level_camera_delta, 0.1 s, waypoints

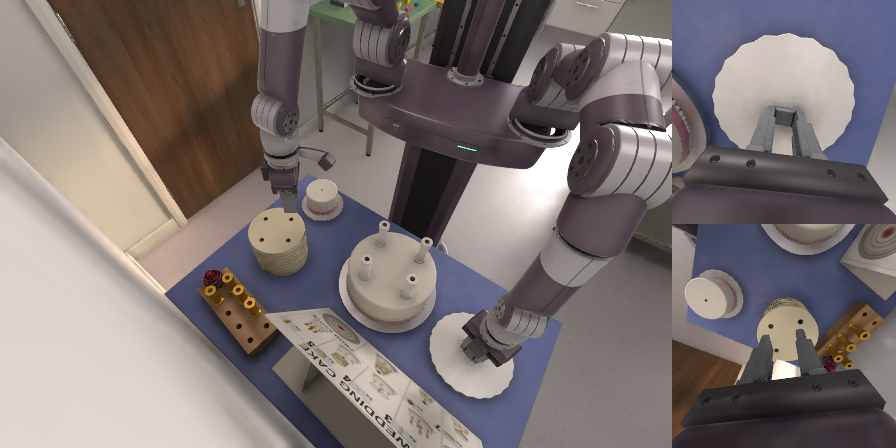R -101 532 460, 0 100 -1, 0 -1 -100, 34. L 317 736 186, 0 100 -1, 55 0 -84, 27. Base. Camera 765, 0 80 60, 100 0 0

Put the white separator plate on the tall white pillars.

R500500501 L500480500500499500473 B500500500
